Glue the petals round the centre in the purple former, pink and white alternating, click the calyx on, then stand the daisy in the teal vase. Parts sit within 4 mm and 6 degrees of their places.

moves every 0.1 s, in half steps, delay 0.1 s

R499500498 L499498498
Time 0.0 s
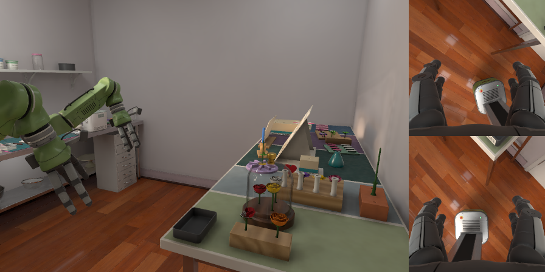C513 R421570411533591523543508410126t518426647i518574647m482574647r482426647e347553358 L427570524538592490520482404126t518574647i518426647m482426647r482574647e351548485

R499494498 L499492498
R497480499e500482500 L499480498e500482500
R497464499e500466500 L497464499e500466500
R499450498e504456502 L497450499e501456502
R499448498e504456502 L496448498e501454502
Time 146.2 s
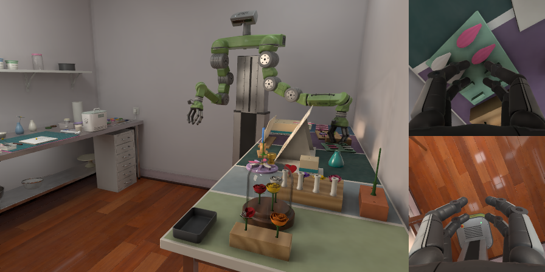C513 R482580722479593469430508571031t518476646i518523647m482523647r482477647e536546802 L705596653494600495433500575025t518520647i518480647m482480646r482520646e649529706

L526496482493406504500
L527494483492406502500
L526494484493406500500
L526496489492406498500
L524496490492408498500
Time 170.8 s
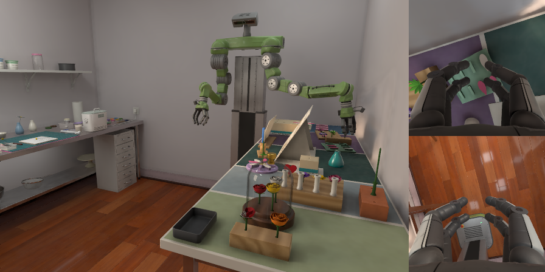C513 R493580716484593466420508560031t518476646i518523647m482523647r482477647e534546803 L716582639521598494442508419027t518521647i518478647m482479647r482522647e654519705

L522560478486444497500
L513542487489460497500
L508524493493476497500
L503508498496488498500
L498500501
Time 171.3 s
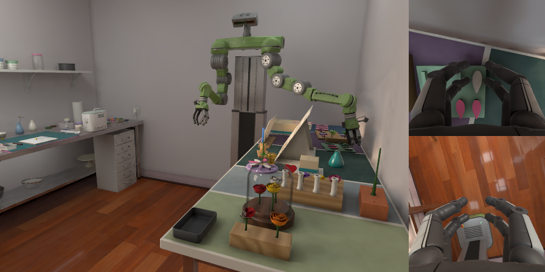C513 R493580716484593466420508560031t518476646i518523647m482523647r482477647e534546803 L721594634525597495478501403027t518521647i518478647m482479647r482522647e659517698

hold
hold
L501504502499502498500
L501512502499504498500
L498520501498504501500
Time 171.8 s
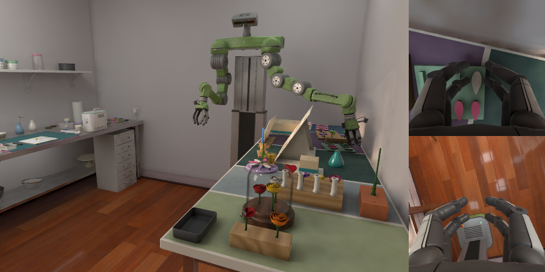C513 R493580716484593466420508560031t518476646i518523647m482523647r482477647e534546803 L721596634526596494478500403027t518521647i518478647m482479647r482522647e658518698

L498524501498504501500
L499520503
L499510503
hold
hold
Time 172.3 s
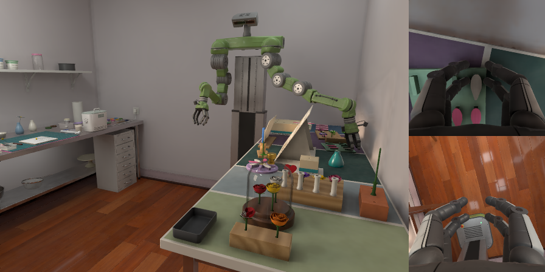C513 R493580716484593466420508560031t518476646i518523647m482523647r482477647e534546803 L721601634525597493475500403027t518521647i518478647m482479647r482522647e659519697

Lt500497500i500503500m500504500r500497500
Lt500495500i500506500m500505500r500495500
Lt500495500r500495500
Lt500498499i500503499m500504499r500497499
Li500502499
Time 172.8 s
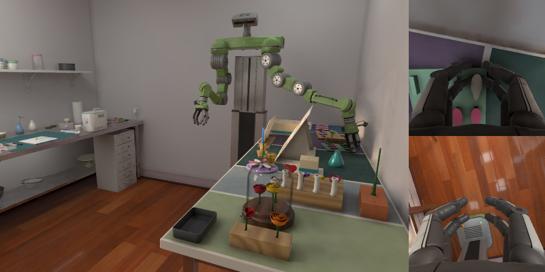C513 R493580716484593466420508560031t518476646i518523647m482523647r482477647e534546803 L721601634525597493475499403017t518517647i518483647m482482647r482518647e659519697

Lt500499500i500501500m500502499r500498500
Lr500497500
Lm500502500
Lr500496499
Lm500503499
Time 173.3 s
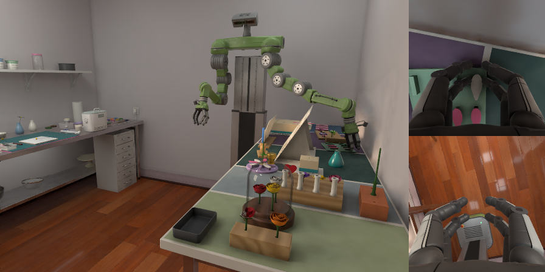C513 R493580716484593466420508560031t518476646i518523647m482523647r482477647e534546803 L721601634525597493475499403015t518515646i518484647m482482647r482518647e659519697

L499492503r500496499
L499486503m500504499
L498482504500502500500r500495499
L498476504500506500500m500504499
L494470509501516502500
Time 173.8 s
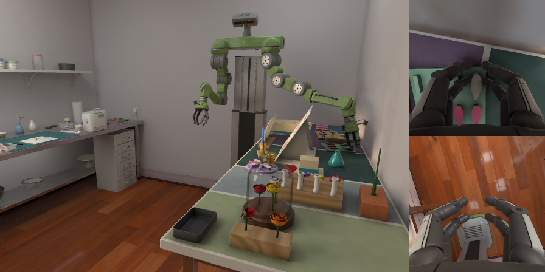C513 R493580716484593466420508560031t518476646i518523647m482523647r482477647e534546803 L720598634525597493474500403015t518515646i518484647m482482647r482517647e659519698

L492462514503528505500m500505498r500495499
L486456520507546508500
L482448525508562509500m500506498
L479442531511576510500e498500524
L476434533514586508500r500494498e501494518
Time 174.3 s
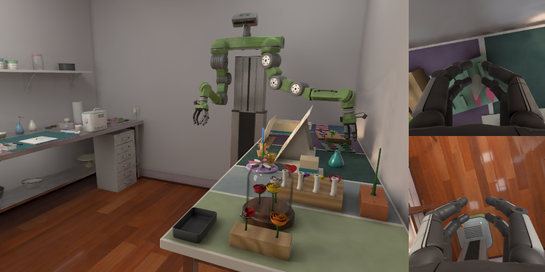C513 R493580716484593466420508560031t518476646i518523647m482523647r482477647e534546803 L717587638516598489438502421015t518515646i518485647m482483647r482517647e657519703

L474432534516592507500e503488510
L474432534518592506500m500506498
L473434533520592502500
L473434533521590499500m500507498r500494497
L471432534519590496500
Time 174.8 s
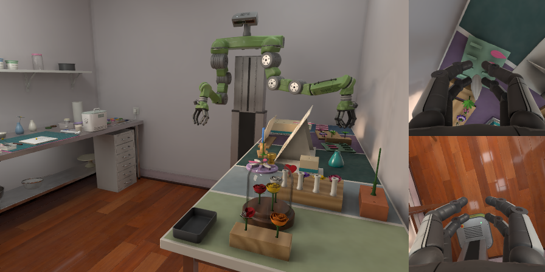C513 R493580716484593466420508560031t518476646i518523647m482523647r482477647e534545803 L709567648506600497400506504015t518515646i518485647m482483647r482517647e655516707

L471432534517590494500r500493497
L470432535516592492500
L470432535514592489500r500493498
L471434536512590488500m500508498
Re500502500 L471434536511590487500e465490535
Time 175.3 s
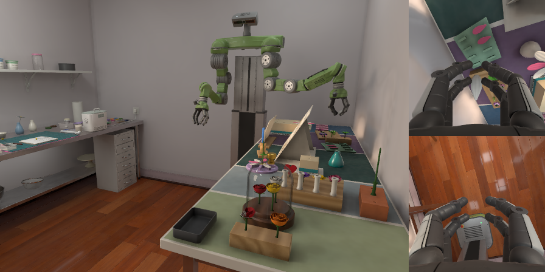C513 R493580716484593466420508560031t518476646i518523647m482523647r482477647e534545803 L702551656515599502432509573015t518515646i518485647m482483647r482517646e649515711

L472434535507590484500e464492541
L471434536504590484500e468502543
L471434536501590486500r500492498e472508543
Re499502498 L474436534499586487500e482510539
L479446531497574488500m500508497e486506532
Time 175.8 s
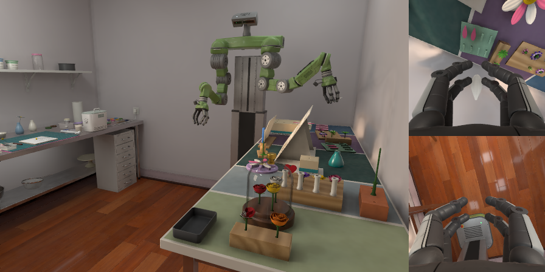C513 R492580716484593466420508560031t518476646i518523647m482523647r482477647e534546803 L694533664526596486510511599015t518515646i518485647m482483647r482517647e639516722

Re500500500 L484458524497558490500e494506525
L489472516497540495500
L493482511498524497500m500508497r500491497
L497492507499512498500
hold
